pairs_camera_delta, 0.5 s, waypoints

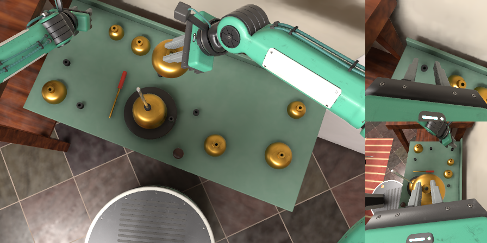R -27 -155 757, -64 4 76, 12 -98 15, 20. L -317 -349 1073, 9 -52 85, 99 15 -1, 36. Base. Camera 1081, 1 -14 -99

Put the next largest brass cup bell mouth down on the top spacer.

R: position x=-60 y=+59 z=-47 rotation rx=+0.1 ry=-1.2 rz=-7.2 grip=-20 | L: position x=+0 y=+0 z=+0 | base forward=+0 left=+0 turn_left=+0.0
